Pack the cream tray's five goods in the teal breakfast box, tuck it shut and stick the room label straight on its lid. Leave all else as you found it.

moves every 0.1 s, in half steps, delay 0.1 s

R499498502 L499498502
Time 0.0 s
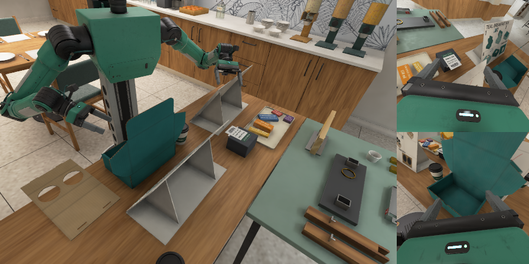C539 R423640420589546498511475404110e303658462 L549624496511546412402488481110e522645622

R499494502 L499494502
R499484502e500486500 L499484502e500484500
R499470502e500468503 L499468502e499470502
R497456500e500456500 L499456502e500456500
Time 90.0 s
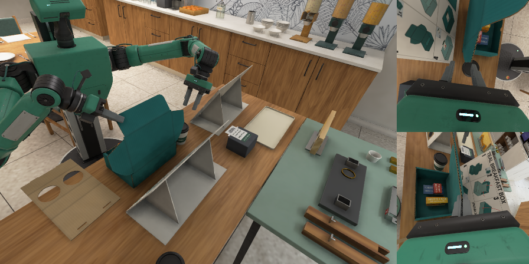C539 R445618401578557525562437453002e333648381 L500632450471588463421500562040e497602560

R488528511463500452500
R490530510463500452500
R493528507462500454500
R496528504462498454500
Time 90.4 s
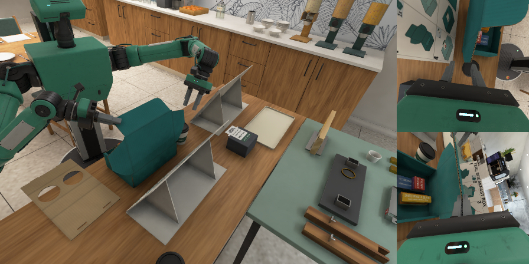C539 R442623403595530512532409474002e319664384 L500632450471588463421500562040e497602560

R497528503463498452500
R497526503463500452500
R499524501462500451500
R501522499462500451500
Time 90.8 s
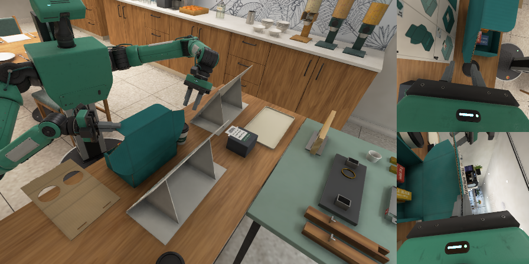C539 R442628404600498509498400501002e309680391 L500632450471588463421500562040e497602560

R503520497462500451500
R503514494469502458500
R500510492475502468500
R499504499485500481500
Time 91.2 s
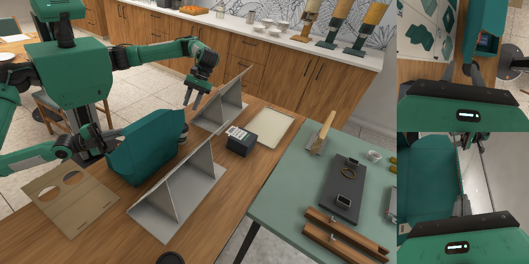C539 R443633403594468513466409525002e302676389 L500632450471588463421500562040e497602560

hold
hold
hold
hold
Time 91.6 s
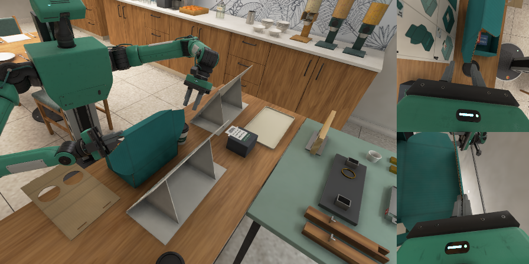C539 R443634403591462515459414531002e301671386 L500632450471588463421500562040e497602560

hold
hold
R498496504
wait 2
R499496501
hold
